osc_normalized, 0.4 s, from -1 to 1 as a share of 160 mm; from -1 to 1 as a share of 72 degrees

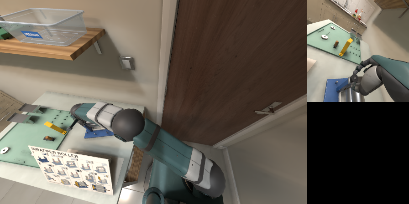R 207 727 160, -8 3 -100, 33 94 0, 10, tips 13 30 123, 24 67 125, 7 45 63. Base. Camera 12 189 803, 59 13 -80, 21 -98 0

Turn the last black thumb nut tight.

[-0.006, -0.002, 0.001, -0.023, -0.091, 0.132, 0.66, 0.013, -0.034, 0.006, -0.038, 0.011, 0.001, 0.000, -0.015, 0.047, 0.000, 0.000, 0.000]
